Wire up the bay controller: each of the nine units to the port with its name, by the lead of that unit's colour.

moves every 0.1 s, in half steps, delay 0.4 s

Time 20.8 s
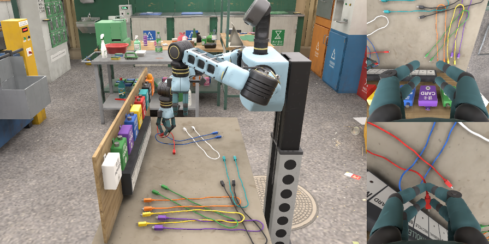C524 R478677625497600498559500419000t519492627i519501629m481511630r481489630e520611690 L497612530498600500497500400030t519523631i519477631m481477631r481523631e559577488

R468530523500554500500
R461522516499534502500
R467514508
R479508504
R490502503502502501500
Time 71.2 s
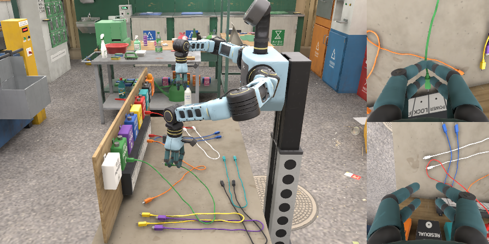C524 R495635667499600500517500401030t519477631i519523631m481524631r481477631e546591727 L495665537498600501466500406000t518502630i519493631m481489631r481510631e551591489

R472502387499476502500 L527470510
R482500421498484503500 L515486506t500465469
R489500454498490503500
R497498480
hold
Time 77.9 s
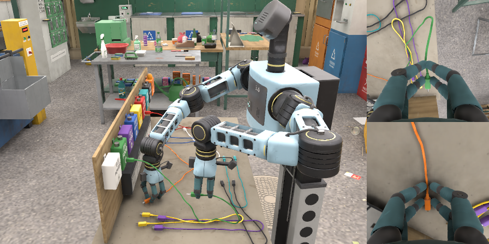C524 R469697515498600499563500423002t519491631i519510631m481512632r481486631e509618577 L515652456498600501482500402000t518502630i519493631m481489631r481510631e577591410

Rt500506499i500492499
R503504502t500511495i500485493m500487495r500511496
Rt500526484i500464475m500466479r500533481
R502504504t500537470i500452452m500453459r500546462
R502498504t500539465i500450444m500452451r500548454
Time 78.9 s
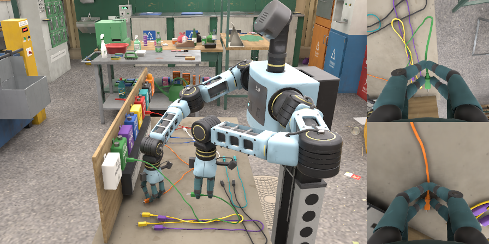C524 R469697515498600499563500423000t519497631i519506632m481510631r481488630e509617577 L515652456498600501482501402000t518502630i519493631m481489631r481510631e577591410

R502470504
R502480504
hold
hold
R502498501
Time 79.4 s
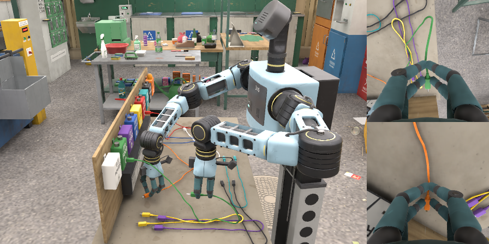C524 R469689515498600499563500423000t519497631i519506632m481510631r481488630e507614580 L515652456498600501482500402000t518502630i519493631m481489631r481510631e577591410

hold
hold
hold
R504490505
R503476510500502500500
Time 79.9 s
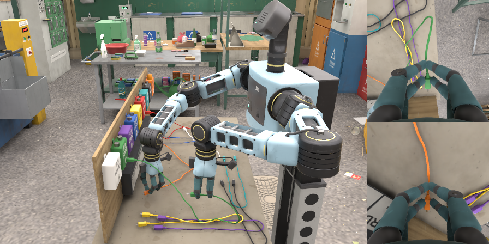C524 R469688515498600499563500423000t519497631i519506632m481510631r481488630e507613580 L515652456498600501482500402000t518502630i519493631m481489631r481510631e577591410

R503446520500506500500
R503416530500508500500
R506384539500510500500
R507366550500512500500
R506362565501514498500
R507372580501516498500
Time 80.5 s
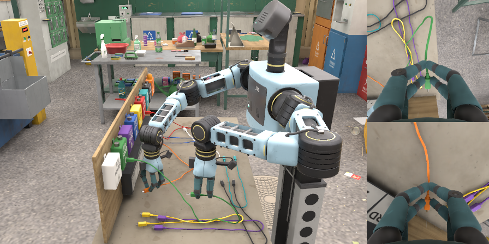C524 R469682517498600499562500421000t519497631i519506632m481510631r481488630e505609585 L515652456498600501482501402000t518502630i519493631m481489631r481510631e577591410

R508396603501516498500
R508420626501516498500
R508442646500516497500
R509454657500516497500
R509460662501516498500
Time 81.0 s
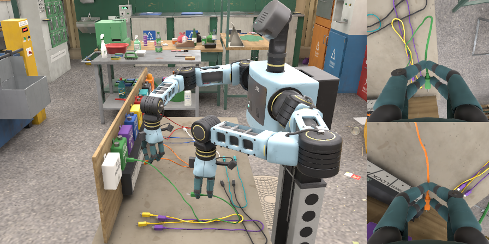C524 R470655529497600499554501416000t519497631i519506632m481510631r481488630e504597602 L515652456498600501482501402000t518502630i519493631m481489631r481510631e577591410

R510462663501514498500
R511464661501514498500t500536468e571482608
R509464657501514498500e574484595
R510468640501514498500
R507474618501512498500
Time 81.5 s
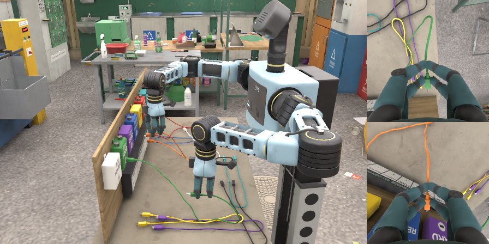C524 R471643560497600498544500410000t519497631i519506632m481510630r481488630e513593630 L515652456498600501482501402000t518502630i519493631m481489631r481510631e577591410

R506482582
R503488550501504498500
R503494522
Lt500466470
R503498502503502500500
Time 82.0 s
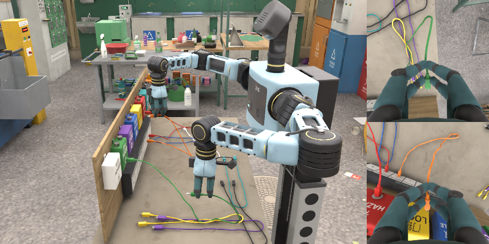C524 R472636592497600498534499406000t519498631i519506632m481510630r481488630e527591647 L515652456498600501482500402000t518502630i519493631m481489631r481510631e577591410

hold
hold
hold
hold
B499495497
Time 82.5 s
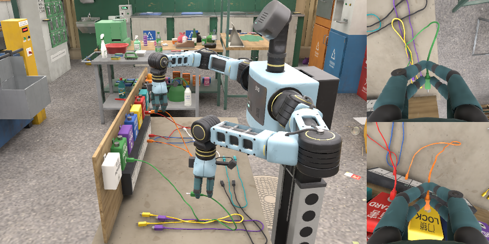C524 R472636595498600499533500406000t519498631i519506632m481510630r481488630e528591648 L515652456498600501482500402000t518501630i519493631m481489631r481510631e577591410

B498484492
B496470485
B494458479
R501504518497500500500 B493449473
B492444471
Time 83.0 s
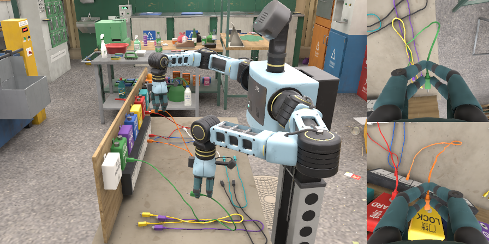C524 R473635597498600500532501405000t519498631i519506632m481510630r481488630e529591651 L514652458498600501481501402000t518501630i519493631m481489631r481510631e576591413

B491443470
B492446472
B493453475
B494462480
B496474486
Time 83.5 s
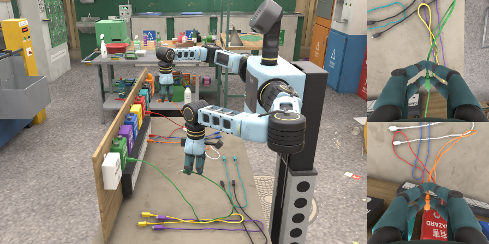C524 R482636644498600499522500402000t519498631i519506632m481510630r481488630e542591685 L508652501499600501471500404000t518501630i519493631m481489631r481510631e565591443

R502496491 B499488493
hold
hold
hold
hold
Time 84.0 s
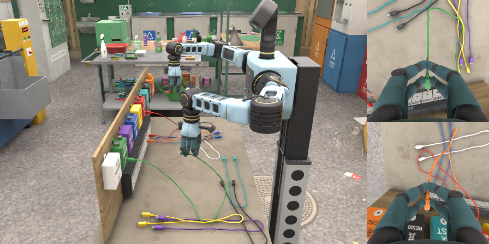C524 R488636665498600499516499401000t519498631i519506632m481510630r481488630e552591706 L506651521498600500465500406000t518501630i519493631m481489631r481510631e559591463

hold
hold
hold
hold
hold
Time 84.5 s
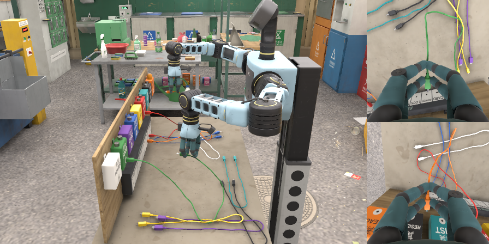C524 R488636663498600500516500401000t519498631i519506632m481510630r481488630e552591706 L506652519498600501466500406000t518501630i519493631m481489631r481510631e559591463

hold
R502500511
R499504524500502500500
R494512551500506500500
R490518580501510498500
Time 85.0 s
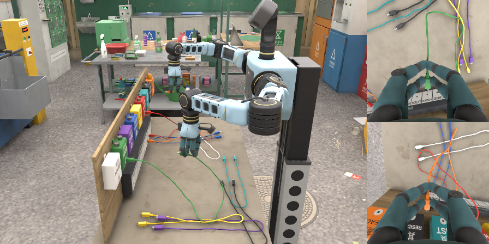C524 R488636663498600500516500401000t519498631i519506632m481510630r481488630e552591706 L506652520499600501466500406000t518501630i519493631m481489631r481510631e559591463

R483524612501514498500
R477530633501516498500
R469532632501514498500
R461530616500512500500
R453526582500508500500
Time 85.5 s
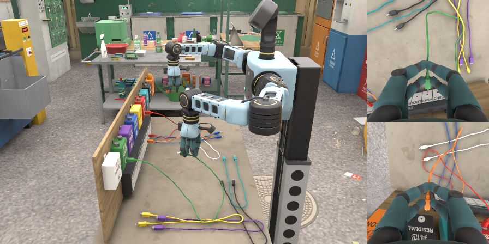C524 R486638676499600500511500401000t519498631i519506632m481510630r481488630e556593708 L506652520498600501466500406000t518501630i519493631m481489631r481510631e559591463

R452520551502506501500
R462512524
R476506509
R489500502
hold
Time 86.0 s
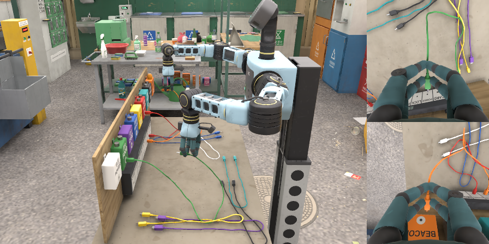C524 R477645698500600499503499400000t519498631i519506632m481510630r481488630e553595707 L506652520498600501466500406000t518501630i519493631m481489631r481510631e559591463

hold
hold
hold
hold
R502500497
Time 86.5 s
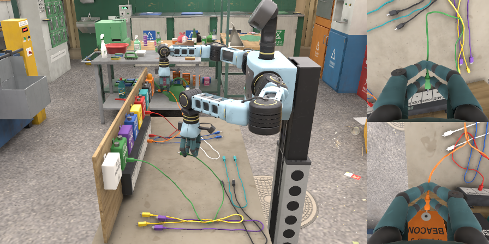C524 R473646700500600500502500400000t519498631i519506632m481510630r481488630e550595705 L506652520498600501466500406000t518501630i519493631m481489631r481510631e559591463

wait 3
R493498500500500503500
R486500499500502503500
R483500500500502503500
R484500501
R487498500500500503500
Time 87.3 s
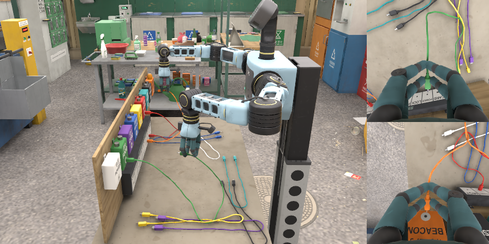C524 R473646699499600500502500400000t519498631i519506632m481510630r481488630e550595705 L506652520498600501466500406000t518501630i519493631m481489631r481510631e559591463

R490498500
R491498498
R493498500
R490500500
R487500500
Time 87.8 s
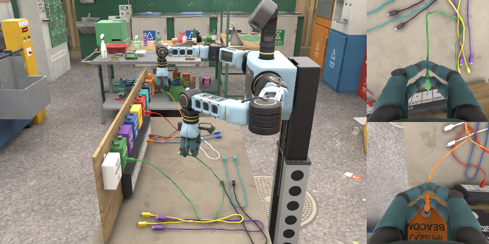C524 R469646700498600500502500400000t519498631i519506632m481510630r481488630e547595703 L506652520498600501466500406000t518501630i519493631m481489631r481510631e559591463

R486500499
R484500498
R484502498
R481502498
R481502498
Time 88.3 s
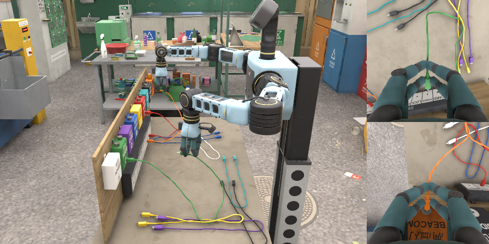C524 R468646700498600500501500400000t519498631i519506632m481510630r481488630e545595702 L507652520498600501465500406000t518501630i519493631m481489631r481510631e559591463

hold
R491502498
R500500497
hold
hold
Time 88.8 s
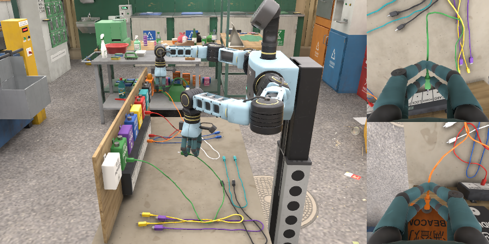C524 R467646700498600500501500400000t519498631i519506632m481510630r481488630e543595700 L507651520498600501465500406000t518501630i519493631m481489631r481510631e559591463

R498498496
hold
hold
R501498496
R504498495
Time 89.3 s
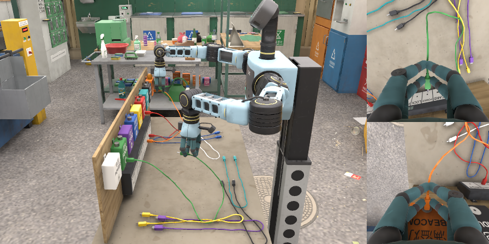C524 R467646700498600500501500400000t519498631i519506632m481510630r481488630e544595701 L506652520498600501466500406000t518501630i519493631m481489631r481510631e559591463

hold
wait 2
Rt500535470i500452447m500453453 L499504504
Rt500525481i500461465m500462469r500539471 L492512517500498500500
Rt500501495i500488490m500487492r500514492 L480526540500494500500
Rt500482500i500514499m500510500r500492501 L466542562500488500500
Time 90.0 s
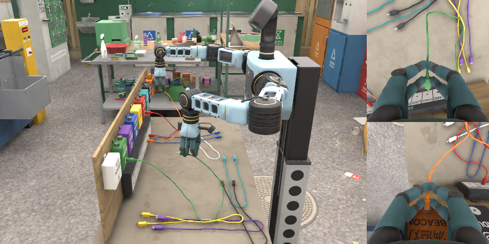C524 R467646700497600500501500400000t519498631i519506632m481510630r481488630e545595702 L506652520498600501466500406000t518501630i519493631m481489631r481510631e559591463

R505496496t500479501i500519500m500514501r500489501 L454558588500484500500
R510490497t500484502i500518502m500516501r500489501 L442570607500482500500
R518482496t500493501i500510501m500509501 L436578622502480501500e370500607
R529472492i500503500m500503500r500498500e520486513 L434580628502480501500e381516616
R548462479498502499500m500499500 L434580628502480501500e394530628
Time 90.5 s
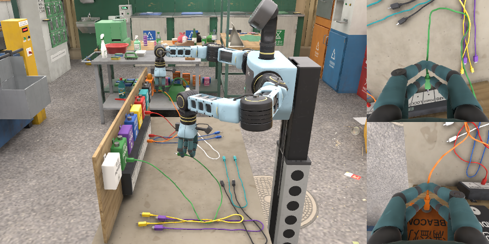C524 R467646700497600500501500400006t519488630i519510629m481513630r481484630e545595702 L502657527499600500470500405000t518501630i519493631m481489631r481510631e546588469

R569458462 L434578625503480502500
R590462440500504497500 L430574613503482502500
R604468421500506500500 L428566596503484502500
R613476410500506497500 L430550567
R614482408500506497500 L439534542502494504500
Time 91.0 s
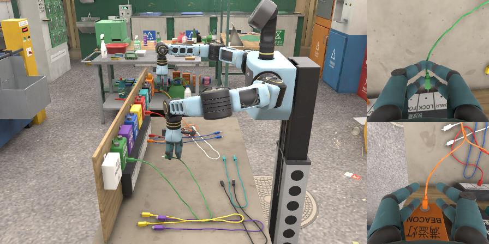C524 R472641697497600500501500400031t519476631i519523631m481524631r481476631e552593706 L487674553500600499484499401000t518501630i519493631m481489631r481510631e521592494

R602486417 L456520519502496504500
R586488429498504496500 L472510507
R559492452
R536496469
R518498486
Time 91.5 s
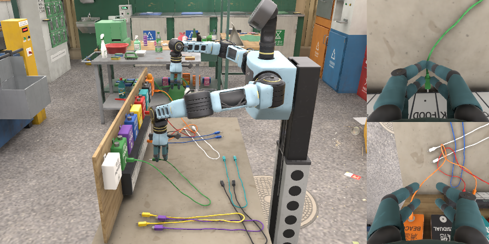C524 R494636681497600501497501400031t519476631i519523631m481523631r481476631e566593712 L472686570500600500493500400000t518501630i519493631m481489631r481510631e513601513

hold
hold
hold
hold
hold
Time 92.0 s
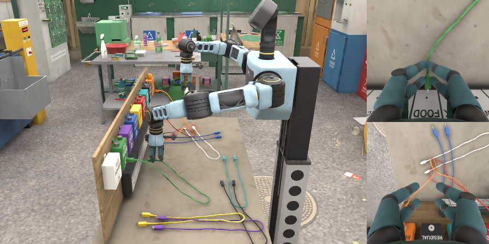C524 R504634673498600500496500400031t519476631i519523631m481523631r481476631e569593713 L469687570499600500494500400000t518501630i519493631m481489631r481510631e513602514

hold
R501498496 L501498496
hold
R502498497
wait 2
L492498501
L482498504
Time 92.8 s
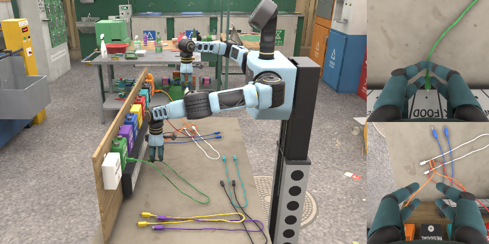C524 R504634673499600500496500400031t519476631i519523631m481523631r481476631e569593713 L469687570499600501494500400000t518501630i519493631m481489631r481510631e513601514

L479498504
L482498501
L486498499
L488498499
L491498498
L491500498
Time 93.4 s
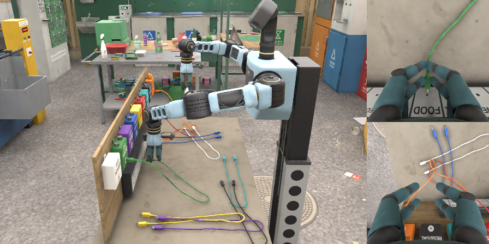C524 R504634673499600500496500400031t519476631i519523631m481523631r481476631e569593713 L466687571499600500494500400000t518501630i519493631m481489631r481510631e513602517

L491500498
L490500497
L487500498
L484500498
L484502498
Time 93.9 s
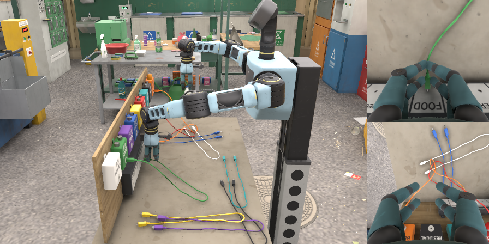C524 R504634673499600500496500400031t519476631i519523631m481523631r481476631e569593713 L464686571499600500493500400000t518501630i519493631m481489631r481510631e513603518

L484500498
L482500497
L480500497
L480500497
hold
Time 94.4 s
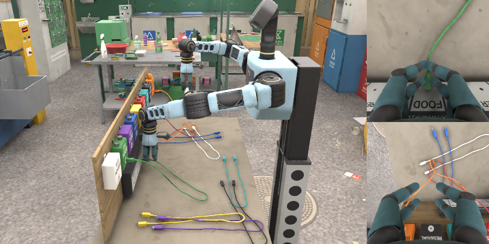C524 R505634673498600500496500400031t519476631i519523631m481523631r481476631e569593713 L462687571500600500493500400000t518501630i519493631m481489631r481510631e512604520

L494500495
L496500495
L496500495
hold
hold
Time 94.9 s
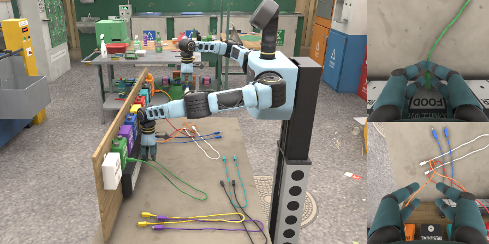C524 R505634673498600500496500400031t519476631i519523631m481523631r481476631e569593713 L461686571500600501493500400000t518501629i519493631m481489631r481510631e512605522

hold
L502500497
L508500496
L509500494
hold
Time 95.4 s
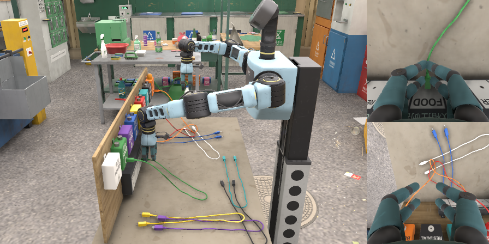C524 R504634673499600500496500400031t519476631i519523631m481523631r481476631e569593713 L461686571499600501493501400000t518501629i519493631m481489631r481510631e512604521

hold
hold
hold
hold
L508500496498500499500t501470475i500545455m500546458r500455458
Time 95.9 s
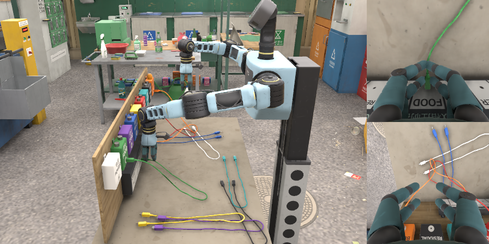C524 R504634673499600500496500400031t519476631i519523631m481523631r481476631e569593713 L461686571499600501493501400000t518501629i519493631m481489631r481510631e512603519

Lt501488490i500527480m500529481r500472481
Lt500513500i500497497m500500497r500501498
Lt500521502i500484500m500489500r500513501
Lm500488500r500514500
L504498498m500488501r500513501
Lm500495500r500505500
Lm500499500r500501500
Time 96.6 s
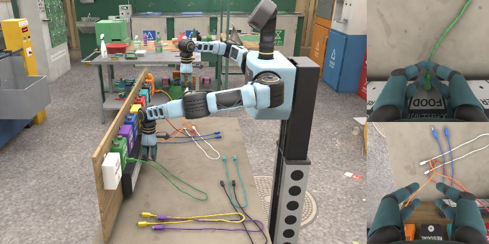C524 R504634673499600500496500400031t519476631i519523631m481523631r481476631e569593713 L462687571499600500493500400000t518508629i519493629m481486630r481512630e512603519

Lm500501500r500499500
hold
L505496496
L507492498
L510484493
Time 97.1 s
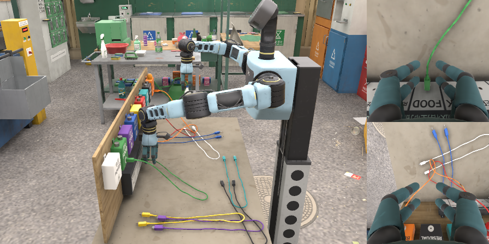C524 R504634673499600500496500400031t519476631i519523631m481523631r481476631e569593713 L462687571499600500493500400029t519523631i519477631m481476631r481524631e513604520

L517470488
L521450468
L522430444
L519416414
L514406391
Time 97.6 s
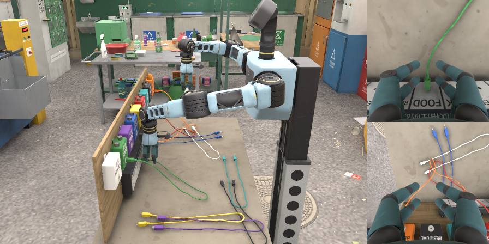C524 R504634673499600500496500400031t519476631i519523631m481523631r481476631e569593713 L463685571499600500493500400029t519523631i519477631m481476631r481524631e513602517

L509400374e544446401
L507396368
L508396366500498500500
L509396364
L508402363
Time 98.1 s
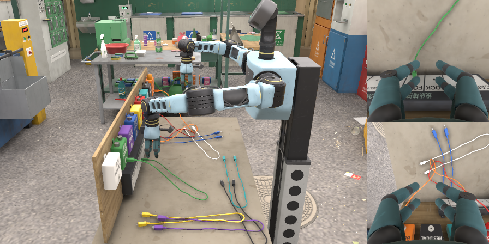C524 R504634673499600500496500400031t519476631i519523631m481523631r481476631e569593713 L467669555499600500493500400029t519523631i519477631m481476631r481523631e518591498

L507412360
L507440360
L508480363
L507530378
L505578396498498499500e529524474
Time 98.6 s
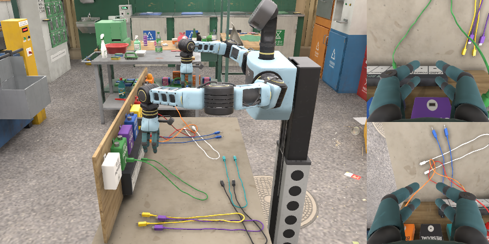C524 R504634673499600500496500400031t519476631i519523631m481523631r481476631e569593713 L468647527498600501494501400029t519523631i519477631m481476631r481523631e533584480

L505616416
L506640432
L506650445
L506650452
L506636462
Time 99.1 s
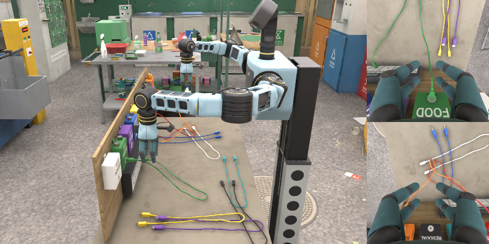C524 R504634673499600500496500400031t519476631i519523631m481523631r481476631e569593713 L469650500499600501495501400029t519523631i519477631m481476631r481523631e541588472

L505614474m500501500
L504582485
L502550494m500501501
L503524500
L503510500
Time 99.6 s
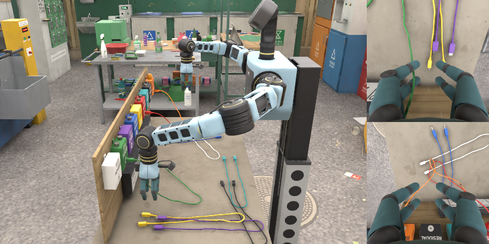C524 R504634673499600500496500400031t519476631i519523631m481523631r481476631e569593713 L470681489499600500495500400029t519523631i519477631m481476631r481523631e539598473

hold
hold
hold
L502498501
Lm500500499
